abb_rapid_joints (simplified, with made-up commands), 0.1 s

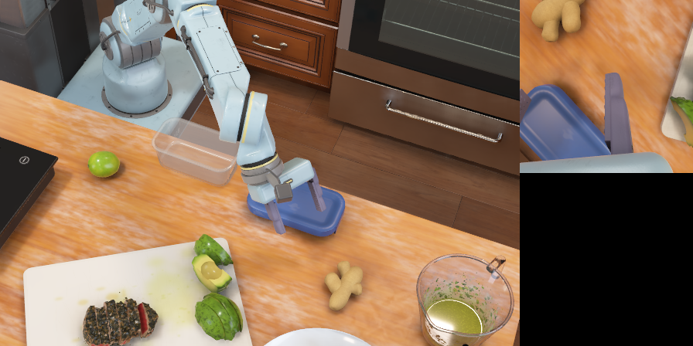R joints 38 35 -10 62 2 57 146, 588 -463 108, 50 -31 -81, -54 -84 -1, 72. Torso joints 357. Camera 837 -1274 1244, -22 61 -77, 93 37 3
MoveAbsJ [37.8,35.4,-10.0,61.8,1.8,57.0,146.3], v10, fine, tool0;
g_MoveTo 72.0;
Set_torso [356.7];

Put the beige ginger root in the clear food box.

MoveAbsJ [38.3,41.5,-8.5,54.5,4.7,53.2,145.4], v300, fine, tool0;
